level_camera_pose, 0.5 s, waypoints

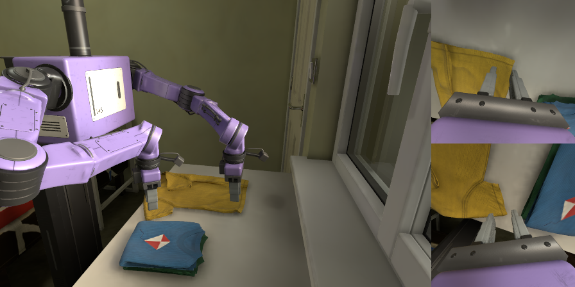R -192 435 702, -2 100 4, 37 4 -93, 36. L 67 436 751, 6 100 6, -19 7 -98, 30. Base. Camera 1258, 0 33 94, 100 -1 0
R452609425498600504537504407036 L517609438506600506481507402030 B500500500

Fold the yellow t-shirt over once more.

R452621426498600503539504408036 L517621433503600503481504402030
